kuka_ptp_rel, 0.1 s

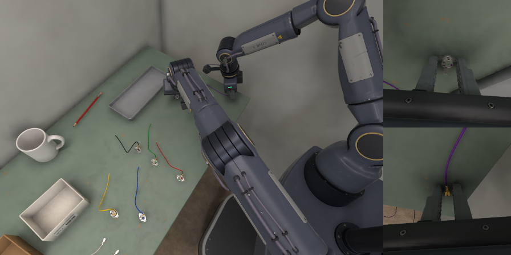R joints 21 51 11 84 137 -65 -10, 469 -337 864, -28 -13 -95, 43 -90 0, 15. L joints -26 94 15 22 -30 57 -13, 652 -195 867, 22 -26 -94, 76 65 0, 27. Torso joints 571. Camera 359 269 1548, 21 -47 -86, -84 -53 8

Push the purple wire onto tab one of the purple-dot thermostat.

R: GRIP(0.1)
L: PTP_REL {A1 0.03, A2 0.04, A3 0.01, A4 -0.08, A5 0.01, A6 0.08, A7 -0.06}
L: GRIP(0.0)
